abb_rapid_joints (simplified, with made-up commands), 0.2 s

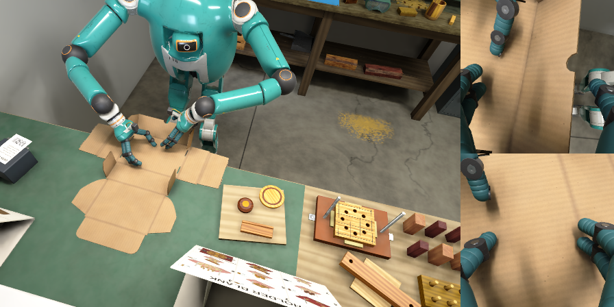R joints 66 45 -50 89 81 -55 57, 560 -42 21, 20 61 -77, 97 -24 6, 92, tips 0 -56 145, 12 53 146, -12 54 146. L joints 76 55 -67 103 100 -52 58, 450 26 46, -6 -62 -78, -99 -3 10, 120, tips 0 69 146, 12 -68 146, -12 -68 147. Torso joints 445. Base. Camera 1192 344 962, -60 -6 -80, -18 98 7
T_ROB_R: MoveAbsJ [65.9,45.2,-49.8,88.7,81.4,-54.9,57.1], v10, fine, tool0;
T_ROB_R: g_MoveTo 91.7;
T_ROB_R: Set_thumb [0.0,-55.5,145.1];
T_ROB_R: Set_index [11.5,52.8,146.5];
T_ROB_R: Set_middle [-11.5,53.8,145.8];
T_ROB_L: MoveAbsJ [76.2,55.2,-66.6,103.1,99.9,-52.2,57.8], v10, fine, tool0;
T_ROB_L: g_MoveTo 119.8;
T_ROB_L: Set_thumb [0.0,69.0,145.6];
T_ROB_L: Set_index [11.5,-68.1,146.4];
T_ROB_L: Set_middle [-11.5,-67.6,146.9];
Set_torso [444.7];
Set_base [0.0,0.0,0.0];

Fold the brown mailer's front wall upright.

T_ROB_R: MoveAbsJ [65.6,44.3,-50.8,86.4,81.7,-55.5,54.3], v150, fine, tool0;
T_ROB_R: g_MoveTo 76.4;
T_ROB_R: Set_thumb [0.0,-51.6,145.9];
T_ROB_R: Set_index [11.5,53.1,146.5];
T_ROB_R: Set_middle [-11.5,50.7,148.6];
T_ROB_L: MoveAbsJ [76.7,55.1,-66.3,102.6,100.4,-52.8,57.5], v10, fine, tool0;
T_ROB_L: g_MoveTo 119.9;
T_ROB_L: Set_thumb [0.0,69.3,145.5];
T_ROB_L: Set_index [11.5,-68.0,146.3];
T_ROB_L: Set_middle [-11.5,-67.6,147.0];
Set_torso [443.4];
Set_base [-0.1,0.0,0.0];
